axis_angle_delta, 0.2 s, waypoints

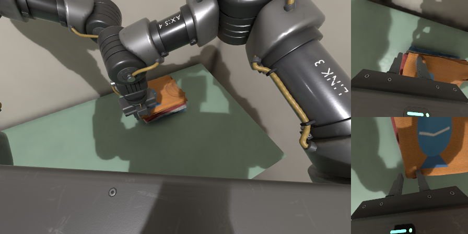R 388 148 84, 10 8 -99, 51 -86 -2, 34. L 518 216 83, 11 6 -99, 51 -86 1, 36. Base. Camera 117 4 529, 51 3 -86, 5 -100 0

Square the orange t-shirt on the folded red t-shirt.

right position: 0.0 0.0 0.8; rotation: 0.31 0.90 -0.29 0.1; gripper: 3.4
left position: 0.0 -0.1 0.7; rotation: 0.68 0.72 -0.14 0.2; gripper: 3.6
base: 0.0 0.0 0.0
